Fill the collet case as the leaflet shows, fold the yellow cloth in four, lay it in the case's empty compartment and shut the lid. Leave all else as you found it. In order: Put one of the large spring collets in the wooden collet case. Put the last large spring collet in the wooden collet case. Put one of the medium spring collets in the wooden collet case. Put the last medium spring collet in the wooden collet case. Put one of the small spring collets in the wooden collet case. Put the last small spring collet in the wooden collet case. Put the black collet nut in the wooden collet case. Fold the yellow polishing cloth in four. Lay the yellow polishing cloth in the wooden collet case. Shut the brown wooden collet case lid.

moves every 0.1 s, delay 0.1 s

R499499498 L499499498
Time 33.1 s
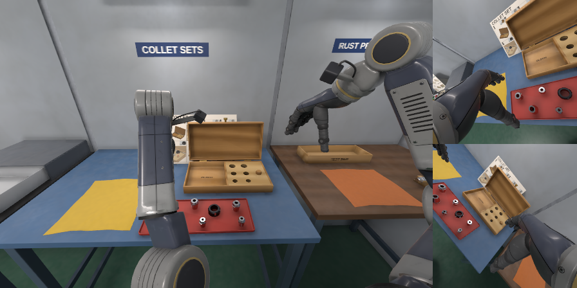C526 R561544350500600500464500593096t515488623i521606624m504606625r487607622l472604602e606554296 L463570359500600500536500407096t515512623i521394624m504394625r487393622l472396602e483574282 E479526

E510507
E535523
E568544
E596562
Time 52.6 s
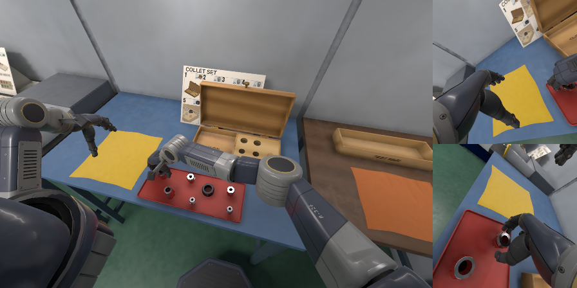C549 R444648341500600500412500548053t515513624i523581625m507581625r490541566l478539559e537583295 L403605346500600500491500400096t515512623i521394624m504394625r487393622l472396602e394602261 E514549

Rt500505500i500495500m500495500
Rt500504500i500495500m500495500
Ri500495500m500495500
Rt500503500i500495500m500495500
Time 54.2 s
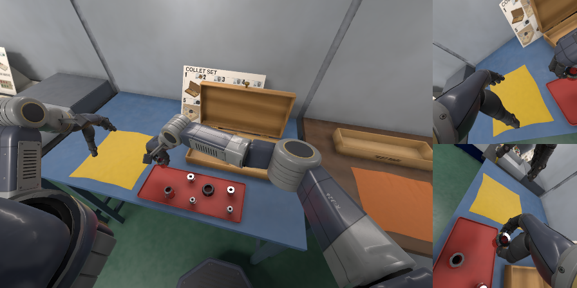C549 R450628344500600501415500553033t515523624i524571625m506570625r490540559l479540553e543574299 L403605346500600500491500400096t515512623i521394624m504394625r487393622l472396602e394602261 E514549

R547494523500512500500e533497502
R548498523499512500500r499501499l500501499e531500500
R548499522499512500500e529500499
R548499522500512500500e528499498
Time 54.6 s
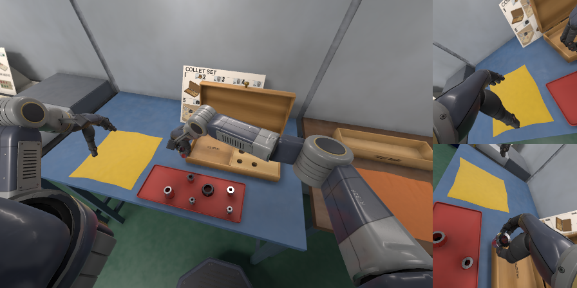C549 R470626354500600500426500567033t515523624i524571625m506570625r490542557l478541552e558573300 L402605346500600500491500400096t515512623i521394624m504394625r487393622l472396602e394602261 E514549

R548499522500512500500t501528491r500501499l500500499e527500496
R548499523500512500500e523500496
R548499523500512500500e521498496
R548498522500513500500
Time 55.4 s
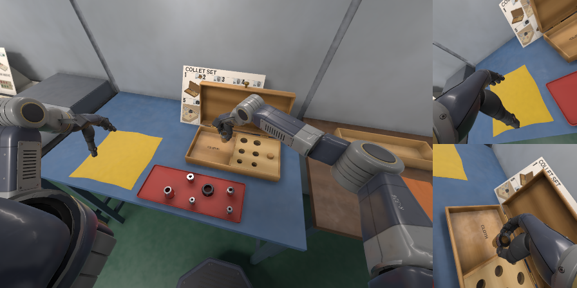C549 R513626375500600499456500590032t514523624i524571625m506570625r490543556l478541551e580573296 L402605346500600500491500400096t515512623i521394624m504394625r487393622l472396602e394602261 E514549

R546500522500512500500e507497498
R542509519500511500500e503502499
R534519515500509500500
R519524508501505500500
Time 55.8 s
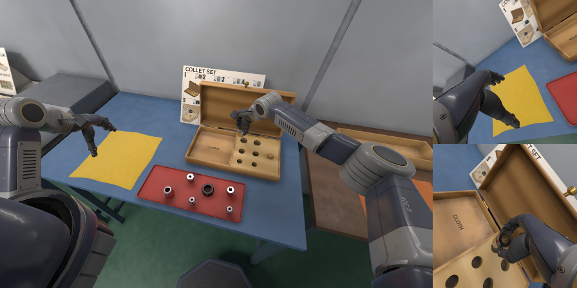C549 R532630385499600499473500596032t514523624i524571625m506570625r490543556l478541551e583573295 L402605346500600500491500400096t515512623i521394624m504394625r487393622l472396602e393602261 E514549

R506522501
R500513498
hold
hold
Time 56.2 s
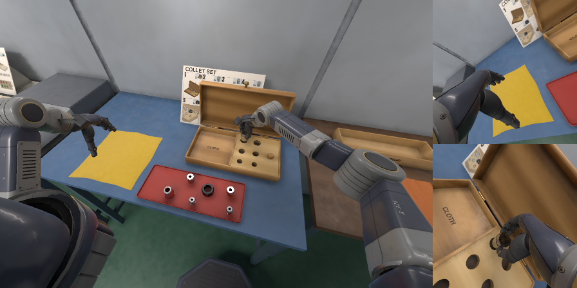C549 R535638387500600500475500597032t514523624i524571625m506570625r490543556l478541551e582577294 L402605346500600500491500400096t515512623i521394624m504394625r487393622l472396602e393602260 E514549

hold
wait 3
R501499498
R501502498
R501504498
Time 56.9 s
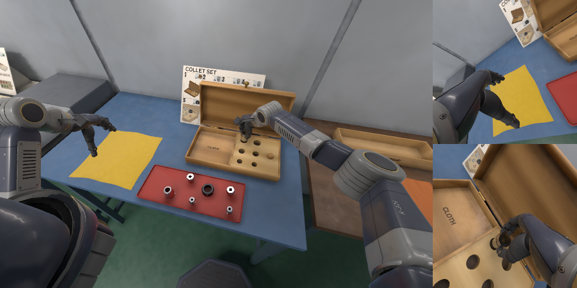C549 R535638387500600500475500597032t514523624i524571625m506570625r490543556l478541551e582577294 L402605346500600500491500400096t515512623i521394624m504394625r487393622l472396602e394602260 E514549

R501504499
R502504499
R501504498500500500500
R501504498
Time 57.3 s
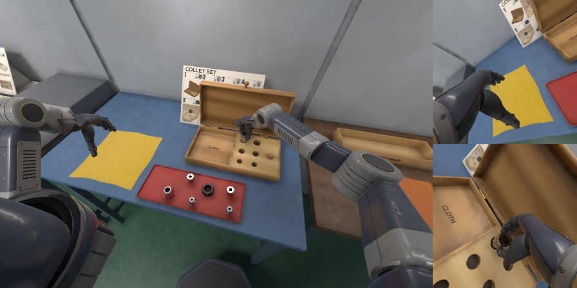C549 R535640387500600500475500597032t514523624i524571625m506570625r490543556l478541551e582579294 L402605346500600500491500400096t515512623i521394624m504394625r487393622l472396602e393602260 E514549

R501504498
R501504499
R501504499
R501504498
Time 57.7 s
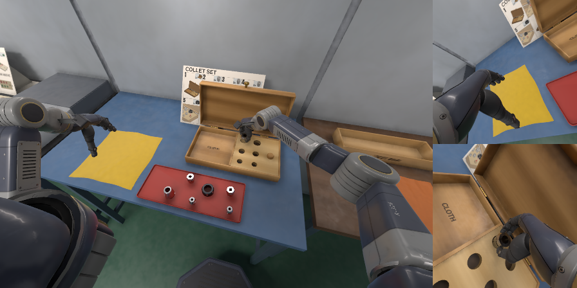C549 R535643387500600500475500597032t514523624i524571625m506570625r490543556l478541551e581580294 L402605346500600500491500400096t515512623i521394624m504394625r487393622l472396602e393602261 E514549

R501503498
hold
hold
R501499499
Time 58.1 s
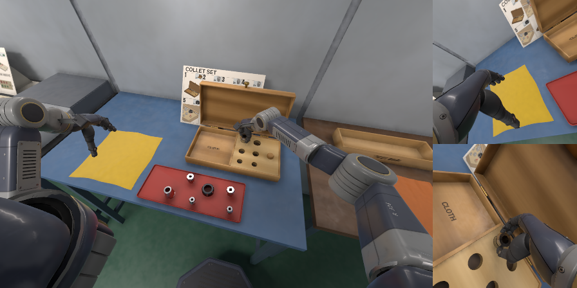C549 R535644387500600500475500597032t514523624i524571625m506570625r490543556l478541551e581581294 L402605346500600500491500400096t515512623i521394624m504394625r487393622l472396602e394602261 E514549

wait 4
Rt503528491i498485496m500486496
hold
hold
hold
Rt502519495i499490498m500490497
Rt500505499i500498499m500498499
Rt500499500i500501500m500501500
Rt500498500i500502500m500502500
Rt500497500i500503500m500503500
Rt500495500i500505500m500505500r500500501l500500501
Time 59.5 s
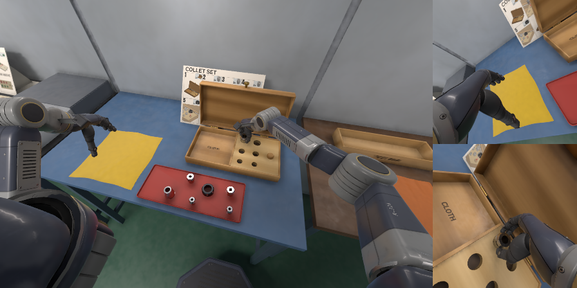C549 R535644387500600500475500597037t515520624i524572625m506572626r490543556l478542551e581580294 L402605346500600500491500400096t515512623i521394624m504394625r487393622l472396602e394602261 E514549

Rt500495500i500505500m500505500r500500503l500499504
R500499498t500497500r500499504l500499503
Rr500498507l501498505
Rl501500503
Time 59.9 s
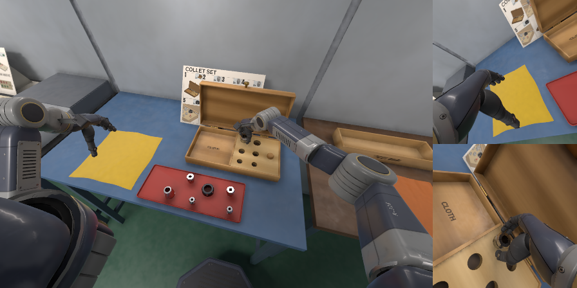C549 R535644387500600500475500597047t514516624i524578625m506578626r490542559l478541554e581580294 L402605346500600500491500400096t515512623i521394624m504394625r487393622l472396602e394602261 E514549

R501496498t501500500r500501503l500501503
R500488498r500500502l500500502
R496480495500499500500
R485474486500495500500
